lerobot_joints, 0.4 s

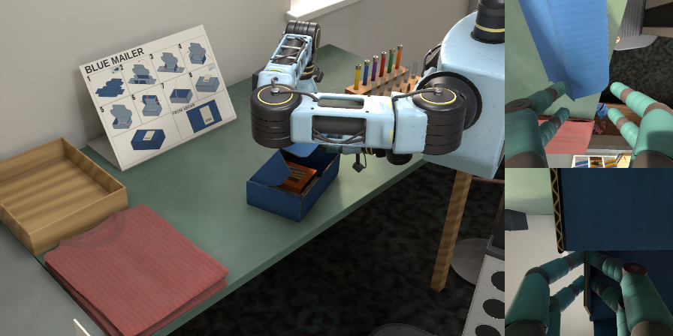R joints 37 40 -102 115 -52 -87 18, 438 -110 916, 99 0 -14, 0 100 1, 0, tips 19 -10 129, 19 3 129, -19 6 130, -19 -8 131. L joints 86 28 -85 105 89 -102 70, 412 77 1035, -4 13 -99, -99 13 6, 50, tips 18 33 131, 19 -33 131, -19 -33 131, -19 33 131. Torso joints 758. Base. Camera -128 1197 1807, 41 -70 -58, -86 -51 0
{"right_j1.pos": 37.3, "right_j2.pos": 40.4, "right_j3.pos": -101.8, "right_j4.pos": 115.5, "right_j5.pos": -51.7, "right_j6.pos": -87.4, "right_j7.pos": 18.3, "right_grip.pos": 0, "right_thumb_x.pos": 18.6, "right_thumb_y.pos": -10.1, "right_thumb_z.pos": 128.9, "right_index_x.pos": 18.6, "right_index_y.pos": 3.4, "right_index_z.pos": 128.9, "right_middle_x.pos": -18.6, "right_middle_y.pos": 5.5, "right_middle_z.pos": 130.2, "right_ring_x.pos": -18.6, "right_ring_y.pos": -7.7, "right_ring_z.pos": 130.9, "left_j1.pos": 86.5, "left_j2.pos": 27.6, "left_j3.pos": -84.9, "left_j4.pos": 105.2, "left_j5.pos": 88.6, "left_j6.pos": -102.0, "left_j7.pos": 69.9, "left_grip.pos": 45, "left_thumb_x.pos": 18.5, "left_thumb_y.pos": 33.0, "left_thumb_z.pos": 130.9, "left_index_x.pos": 18.6, "left_index_y.pos": -32.9, "left_index_z.pos": 131.3, "left_middle_x.pos": -18.6, "left_middle_y.pos": -32.9, "left_middle_z.pos": 130.8, "left_ring_x.pos": -18.6, "left_ring_y.pos": 32.8, "left_ring_z.pos": 130.9, "t1.pos": 758.4, "forward.pos": 0.0, "left.pos": 0.0, "turn_left.pos": 0.0}

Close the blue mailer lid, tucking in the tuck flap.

{"right_j1.pos": 37.4, "right_j2.pos": 40.3, "right_j3.pos": -101.8, "right_j4.pos": 115.4, "right_j5.pos": -51.9, "right_j6.pos": -87.4, "right_j7.pos": 18.2, "right_grip.pos": 0, "right_thumb_x.pos": 18.7, "right_thumb_y.pos": 1.2, "right_thumb_z.pos": 124.0, "right_index_x.pos": 18.6, "right_index_y.pos": -13.0, "right_index_z.pos": 119.6, "right_middle_x.pos": -18.6, "right_middle_y.pos": -14.6, "right_middle_z.pos": 118.2, "right_ring_x.pos": -18.6, "right_ring_y.pos": 17.8, "right_ring_z.pos": 115.1, "left_j1.pos": 84.4, "left_j2.pos": 9.2, "left_j3.pos": -83.4, "left_j4.pos": 81.1, "left_j5.pos": 92.8, "left_j6.pos": -98.1, "left_j7.pos": 72.2, "left_grip.pos": 45, "left_thumb_x.pos": 18.5, "left_thumb_y.pos": 33.1, "left_thumb_z.pos": 131.0, "left_index_x.pos": 18.6, "left_index_y.pos": -33.3, "left_index_z.pos": 130.9, "left_middle_x.pos": -18.6, "left_middle_y.pos": -32.6, "left_middle_z.pos": 130.6, "left_ring_x.pos": -18.6, "left_ring_y.pos": 32.9, "left_ring_z.pos": 130.9, "t1.pos": 757.7, "forward.pos": 0.0, "left.pos": 0.0, "turn_left.pos": 0.0}
